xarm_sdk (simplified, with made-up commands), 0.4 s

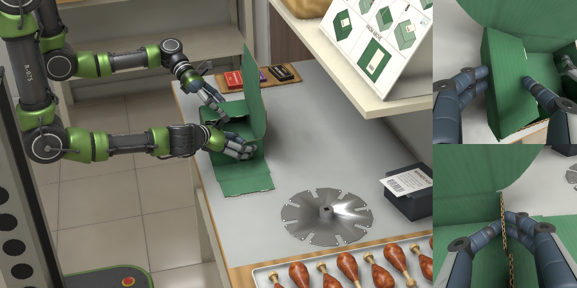R 579 -101 42, 88 -3 -48, -3 -100 0, 0, tips 0 -8 143, 12 6 147, -12 6 145. L 535 104 71, 61 -37 -70, -24 -93 28, 48, tips 0 33 146, 12 -31 147, -12 -32 147. Base. Camera 289 -1529 996, 11 84 -54, 98 -18 -7
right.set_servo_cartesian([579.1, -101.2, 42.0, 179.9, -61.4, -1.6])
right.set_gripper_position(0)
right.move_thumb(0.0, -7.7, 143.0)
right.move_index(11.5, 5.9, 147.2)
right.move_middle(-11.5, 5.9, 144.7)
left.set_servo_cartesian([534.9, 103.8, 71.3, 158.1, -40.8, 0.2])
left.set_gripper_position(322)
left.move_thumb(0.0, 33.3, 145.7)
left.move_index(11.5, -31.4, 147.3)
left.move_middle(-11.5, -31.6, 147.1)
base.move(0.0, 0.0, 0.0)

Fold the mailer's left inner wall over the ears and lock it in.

right.set_servo_cartesian([575.8, -100.0, 30.5, 179.9, -62.4, -1.2])
right.set_gripper_position(2)
right.move_thumb(0.0, 15.8, 128.8)
right.move_index(11.5, -16.4, 133.9)
right.move_middle(-11.5, -14.3, 134.4)
left.set_servo_cartesian([528.0, 104.0, 49.4, 174.7, -41.9, -1.1])
left.set_gripper_position(115)
left.move_thumb(0.0, 17.0, 141.4)
left.move_index(11.5, -14.6, 143.2)
left.move_middle(-11.5, -16.6, 143.4)
base.move(-0.1, -0.1, 0.0)
